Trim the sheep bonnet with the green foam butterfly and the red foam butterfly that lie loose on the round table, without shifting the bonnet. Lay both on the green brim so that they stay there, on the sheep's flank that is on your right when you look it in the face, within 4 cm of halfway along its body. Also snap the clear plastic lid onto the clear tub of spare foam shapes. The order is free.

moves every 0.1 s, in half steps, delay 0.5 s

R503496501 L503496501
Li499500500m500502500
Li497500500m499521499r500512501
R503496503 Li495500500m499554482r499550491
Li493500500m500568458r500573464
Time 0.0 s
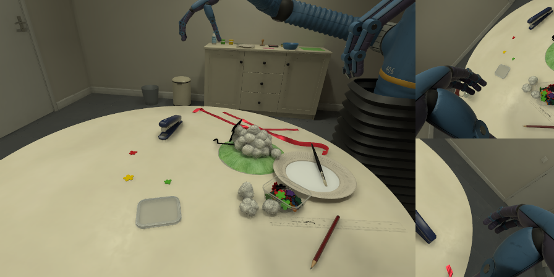C529 R494525492500600500401500517116t515473639i523611642m506611642r489611637e593498585 L568518333500600500599500484116t515527639i523389642m506389642r489388637e671553302

Lm501552443r502563437
Lr502530444
hold
Lm500501494r501500491
hold
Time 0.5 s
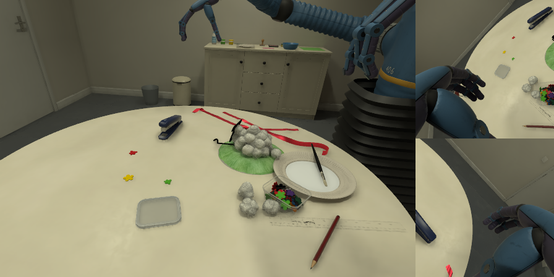C529 R494525492500600500401500517116t515473639i523611642m506611642r489611637e593498585 L568518333500600500599500484103t515527639i519389642m505429633r489422635e671553302

Lr500500499
L501498502
L497500503
L490504503502498499500
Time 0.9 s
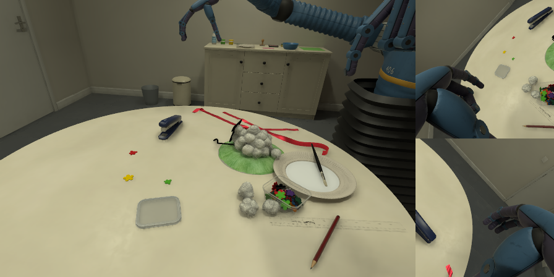C529 R494525492500600500401500517116t515473639i523611642m506611642r489611637e593498585 L568518333500600500599500484085t515527639i515389642m506466583r491468572e671553302

L486508502504498501500e492506502
L482512502504498501500e489516506
L477514501504496499500e487510504
L473516502504496499500e489506504
L470522504506496500500e487514506
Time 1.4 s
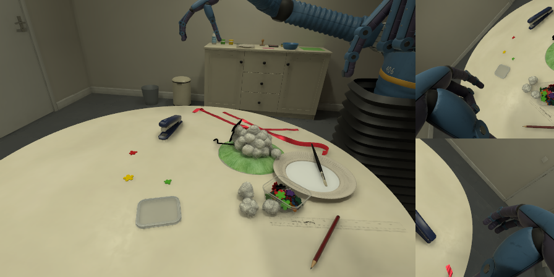C529 R494525492500600500401500517116t515473639i523611642m506611642r489611637e593498585 L568519333500600500599500484085t515527639i515389642m506466581r491468571e671553302

L465524503506496500500e485514507
L462528506506496500500e484514508
L458534507506494500500e482516508
L454534507506494500500e478516509
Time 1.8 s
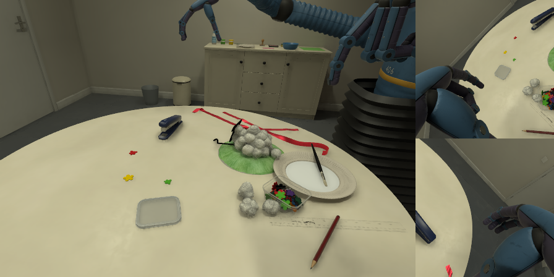C529 R494525492500600500401500517116t515473639i523611642m506611642r489611637e593498585 L563522333501600504599499486085t515527639i515389642m506466581r491468571e669554303

L453536509506494498500e476516510
L449540512506494498500e474516511
L446542514506494500500e472514511
L442544515506494500500e470514512
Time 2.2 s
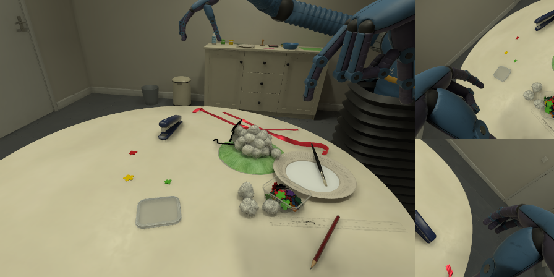C529 R494525492500600500401500517116t515473639i523611642m506611642r489611637e593498585 L554529334502600509599499489085t515527639i515389642m506466581r491468571e666556304

L442544517506492498500e468512513
L441548519506492498500e466510513
L440548522504494501500e465512516
L440548524503494501500e463512516
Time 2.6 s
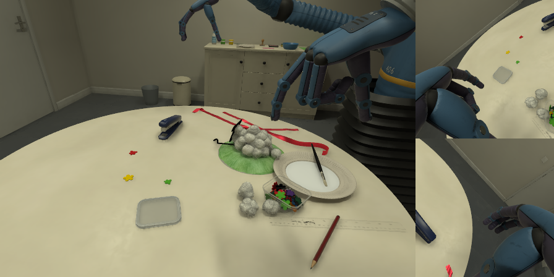C529 R494525492500600500401500517116t515473639i523611642m506611642r489611637e593498585 L543538336503599513600498493085t515527639i515389642m506466581r491468571e661558306

L440548524502494499500e461510517
L439550526502494499500e459508518
L439548526500492500500e459502518
L442548528500492500500e462504519
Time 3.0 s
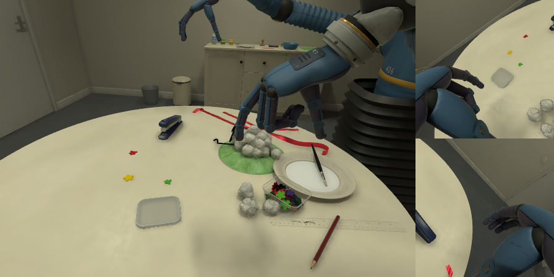C529 R494525492500600500401500517116t515473639i523611642m506611642r489611637e593498585 L530549340505598518600495498085t515527639i515389642m506466581r491468571e654559308

L444546527498494501500e460502519
L445544526498494501500e460500519
L447542526496494501500e462498519
L449540523e464496518
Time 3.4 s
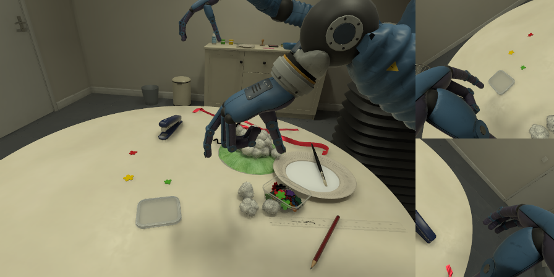C529 R494525492500600500401500517116t515473639i523611642m506611642r489611637e593498585 L515562346505598519600494503085t515527639i515389642m506466581r491468571e645560312

L452536522495496504500e463490516
L456534519494494502500e464492518
L457530516494494502500e464490518
L459528516493496504500e466488518
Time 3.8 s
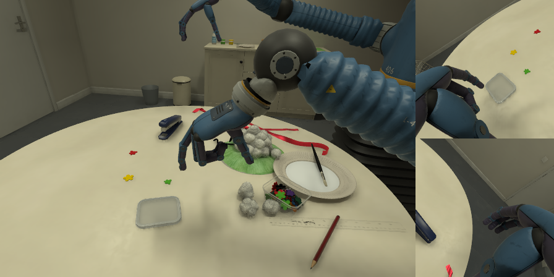C529 R494525492500600500401500517116t515473639i523611642m506611642r489611637e593498585 L504571350506598519599493507085t515527639i515389642m506466581r491468571e638559315

L463524510493496504500e470490516
L467520509492496502500e470488516
L468518506492496502500e470486516
L470514506493496504500e471486516
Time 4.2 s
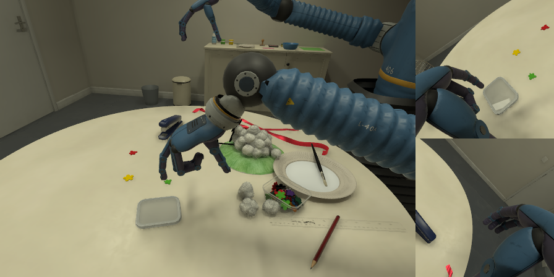C529 R494525492500600500401500517116t515473639i523611642m506611642r489611637e593498585 L493580354505599516599493511085t515527639i515389642m506466581r491468571e631556318

L473512502493496504500e475488514
L477510501492498502500e475490514
L480508498492498502500e477490514
L482504497493498504500e480488511
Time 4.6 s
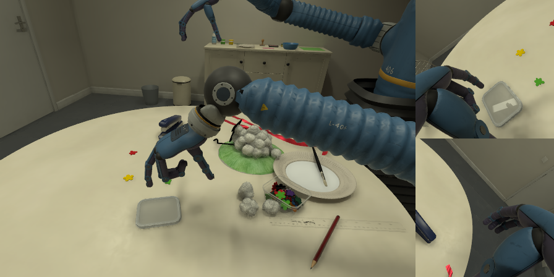C529 R494525492500600500401500517116t515473639i523611642m506611642r489611637e593498585 L485586356503599510599495514085t515527639i515389642m506466581r491468571e625553321

L484502497495498504500e482488510
L489502497494498502500e483496512
L489498497e485496511
L493498498496498501500e487498511
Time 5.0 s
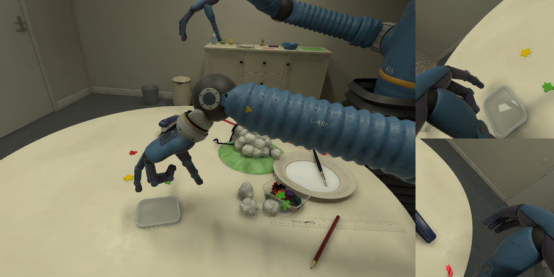C529 R494525492500600500401500517116t515473639i523611642m506611642r489611637e593498585 L479590356501600505599498516085t515527639i515389642m506466581r491468571e621549323

L496498499e490502509
L498496501499500503500e492502507
hold
hold
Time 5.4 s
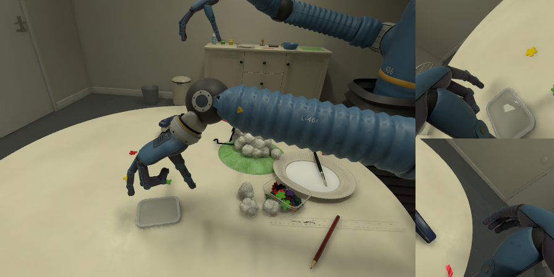C529 R494525492500600500401500517116t515473639i523611642m506611642r489612637e593498585 L475591355499600501598500518085t515527639i515389642m506466581r491468571e618546324

hold
hold
hold
L503492503
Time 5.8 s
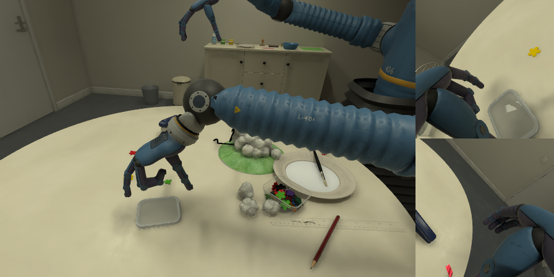C529 R494525492500600500401500517116t515473639i523611642m506611642r489611637e593498585 L474592354498600500598502518085t515527639i515389642m506466581r491468571e617545325

L505490503
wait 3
L501514502t500498501i500502500
L499534503t500495502i500505500
L499542503i500505500
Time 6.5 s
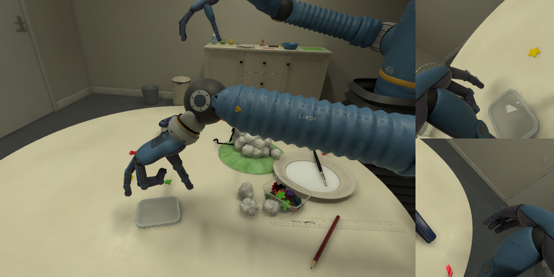C529 R494525492500600500401500517116t515473639i523611642m506611642r489611637e593498585 L474591354498600500598502518085t515527639i515389642m506466581r491468571e618545324

L499536503498500501500i500505500
L501528502t500498501i500504501
L503520503t500491503i500510502m501500497r500500497
L503510501t500499500i500501500m501500500r500501500
Lt500496501i500504500m500500499r500500499
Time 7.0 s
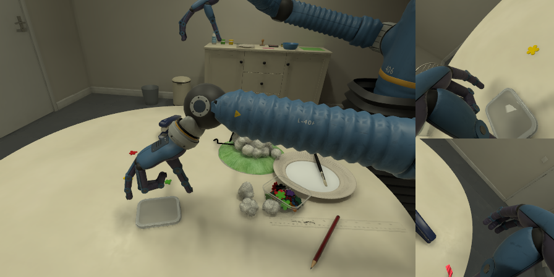C529 R494525492500600500401500517116t515473639i523611642m506611642r489611637e593498585 L474595354498600500598502518082t515525639i515391642m506466581r491468571e617546325

Lt500504499i500495499m500500501r500500501
hold
Lt500503499i500496499m500500501r500500501
Lt500502499i500497499
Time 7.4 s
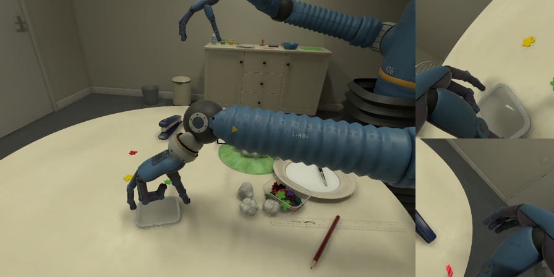C529 R494525492500600500401500517116t515473639i523611642m506611642r489611637e593498585 L473603355498600499598502518070t515518642i515401644m507466579r491468569e617549325

L501494502
hold
L501496502
L503498501
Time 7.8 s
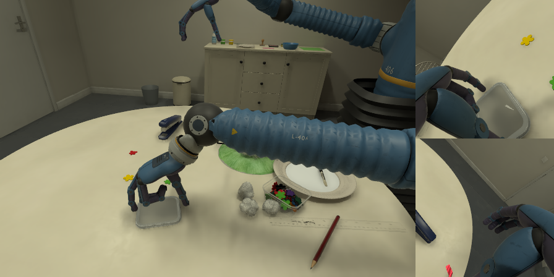C529 R494525492500600500401500517116t515473639i523611642m506611642r489611637e593498585 L473604355498600499598502518074t515520641i515398643m507466580r491468570e617549325

L503500501
L503500501
L503500501
L503500501
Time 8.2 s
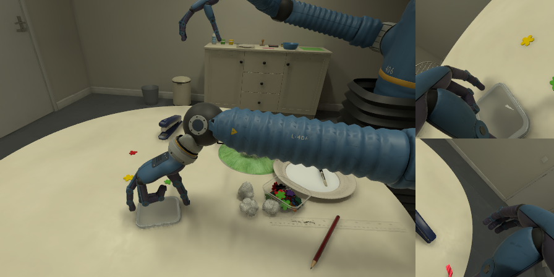C529 R494525492500600500401500517116t515473639i523611642m506611642r489611637e593498585 L473603355498600499598502518077t515522640i515395642m507466581r491469570e617549326

L503500501
L503500501
hold
L503498501
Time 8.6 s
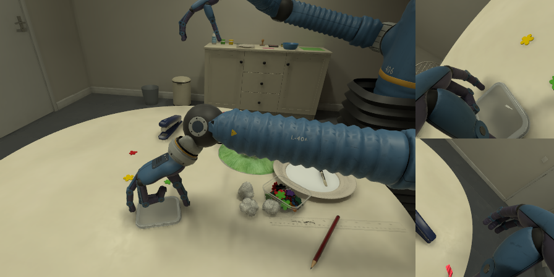C529 R494525492500600500401500517116t515473639i523611642m506611642r489611637e593498585 L473604355498600499598502518077t515522640i515395642m507466581r491469570e617549326

L503500501
L503500501
L501500502
hold
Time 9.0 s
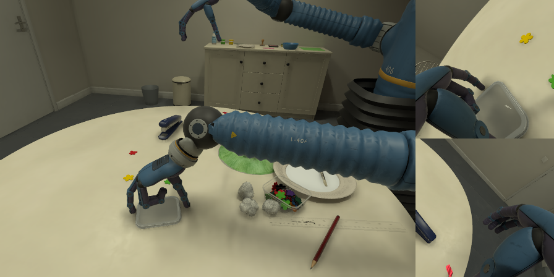C529 R494525492500600500401500517116t515473639i523611642m506611642r489611637e593498585 L473605354498600499598502518077t515522640i515395642m507466581r491469570e617549326

hold
L503496501
Li500500501
hold
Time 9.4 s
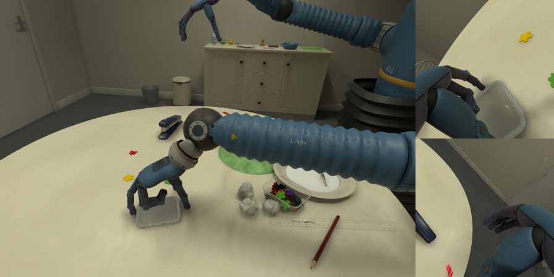C529 R494525492500600500401500517116t515473639i523611642m506611642r489612637e593498585 L473606354498600499598502518077t515522640i515395642m507466581r491469570e617550326

Lt501499501
Lt501498501
hold
Lt501497501
hold
L503498501i500500499
hold
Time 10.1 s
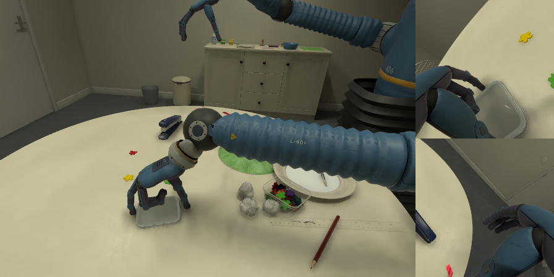C529 R494525492500600500401500517116t515473639i523611642m506611642r489611637e593498585 L473606355498600499598502518077t515522640i515395643m507466581r491469570e617550326

hold
Lt500497501
hold
Lt500496501
Lt501496501
Lt500494501i500505500
Lt500493501i500507501
Li500507501
Lt500495500i500506500
Lt500499500i500502500
Lt500495502i500506501m500500498r500500498
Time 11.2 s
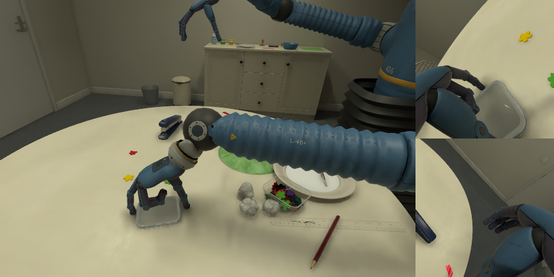C529 R494525492500600500401500517116t515473639i523611642m506611642r489611637e593498585 L473606354499600499598501518076t515521641i515395642m507466581r491469570e617550326

Lt500494502i500507501m500500496r500500496
Lt500491502i500508501
L503500501t500492501m500500496r500499496
Lm500500496r500499496
Lm500500496
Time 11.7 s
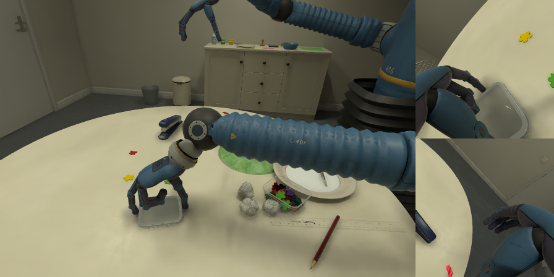C529 R494525492500600500401500517116t515473639i523611642m506611642r489611637e593498585 L473606355499600500598501518069t515517641i515400642m507466581r491469570e617550326

Lm500500496r500499497
Lm500500496r500499497
hold
Lm500499498r500499498
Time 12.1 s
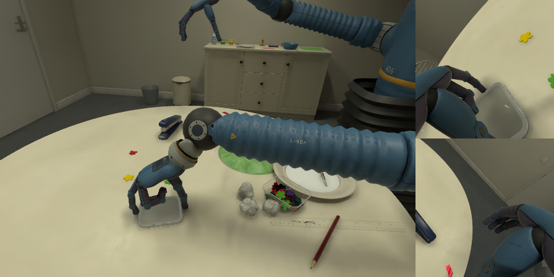C529 R494525492500600500401500517116t515473639i523611642m506611642r489611637e593498585 L473606355498600499598502518068t515517641i515402642m507466576r491468566e617550326

L503498501
Lm500498498r500499499
L503496501
L503494501
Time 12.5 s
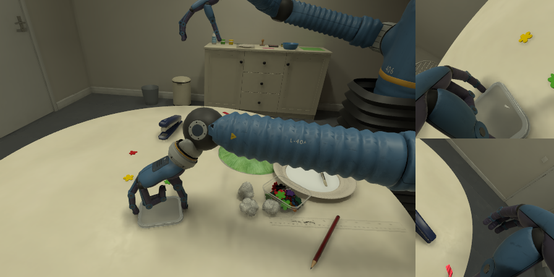C529 R494525492500600500401500517116t515473639i523611642m506611642r489611637e593498585 L473606355498600500598502518068t515516641i515402642m507466570r491467561e617550326

hold
L503492501
L503490501
L501488502
L501484502
L503478501t500495501i500506500
L503470501
L503464501
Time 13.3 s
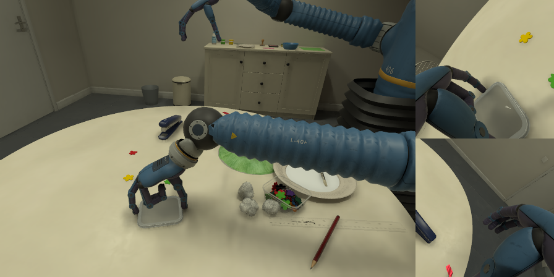C529 R494525492500600500401500517116t515473639i523611642m506611642r489611637e593498585 L473606355498600499598502518068t515515641i515402642m507464568r491465560e617550326

L503466501t500494501
L503470501
L501478502
hold
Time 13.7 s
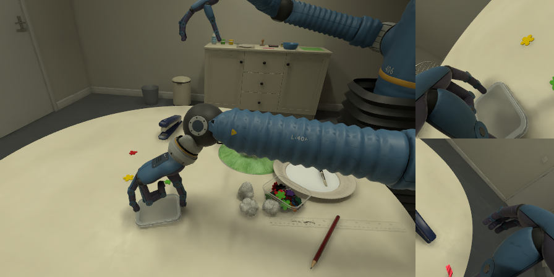C529 R494525492500600500401500517116t515473639i523611642m506611642r489611637e593498585 L473603354498600499598502518064t515513642i515405643m507464568r491465560e617549325

hold
Lt500492501i500507500
hold
L505486503
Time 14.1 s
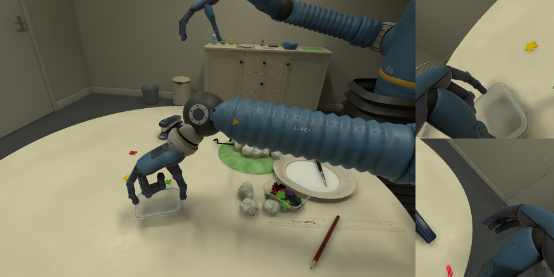C529 R494525492500600500401500517116t515473639i523611642m506611642r489611637e593498585 L473597354498600499598502518064t515513642i515405643m507464568r491465560e617547325

L511468501
L527458504500506500500
L551466508500518500500
L575476509500528500500
L592484510503534501500e572476451
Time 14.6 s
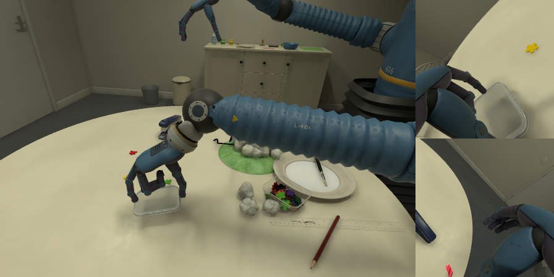C529 R494525492500600500401500517116t515473639i523611642m506611642r489612637e593498585 L473596355498600499598502518063t515512642i515404642m507464568r491465560e617547325

R503496501 L601486511503536501500
L603488512503536501500
L602490515502536499500
L601488513502536499500
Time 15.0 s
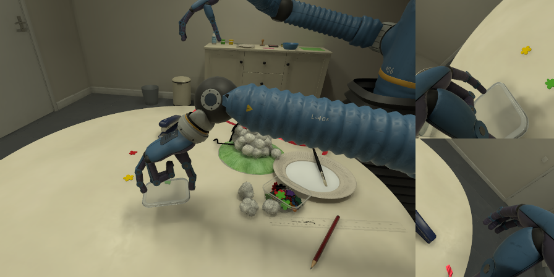C529 R494525492500600500401500517116t515473639i523611642m506611642r489611637e593498585 L480590355498600499600502510063t515512641i515404642m507464568r491465560e622545322

R503496503 L601488513502536499500
R503496503 L601488513502536499500
L601488513504536499500
L601488511504536501500
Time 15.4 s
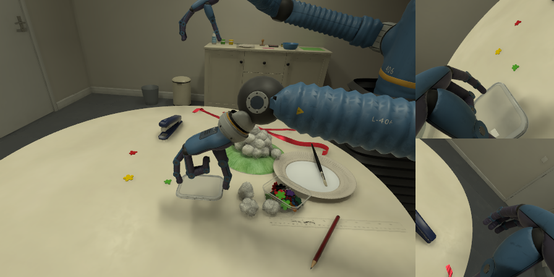C529 R494525492500600500401500517116t515473639i523611642m506611642r489611637e593498585 L501588358496600500599504484063t515512641i515404642m507464568r491465560e639539311

L601490511503536501500
L601490513502536499500
L592492512502534499500
L575500509502530499500
